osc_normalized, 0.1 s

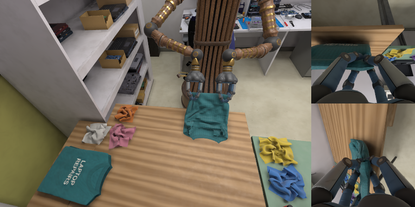R 793 -145 901, 68 0 -73, -52 70 -48, 9, tips 0 -10 179, 18 4 179, 2 18 179, -14 1 180. L 792 54 902, 68 0 -73, -52 71 -48, 7, tips 0 10 180, 15 1 178, -2 -16 179, -17 -3 180. Base. Camera 1554 -151 1699, -63 -22 -74, -21 97 -11

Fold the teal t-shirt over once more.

[0.014, 0.003, 0.028, -0.001, 0.054, 0.000, 1.00, 0.000, 0.000, 0.000, 0.000, 0.000, 0.000, 0.000, 0.000, 0.000, 0.000, 0.000, 0.000, 0.013, 0.001, 0.028, -0.002, 0.056, -0.001, 1.00, 0.000, 0.000, 0.000, 0.000, 0.000, 0.000, 0.000, 0.000, 0.000, 0.000, 0.000, 0.000, 0.000, 0.000, 0.000]
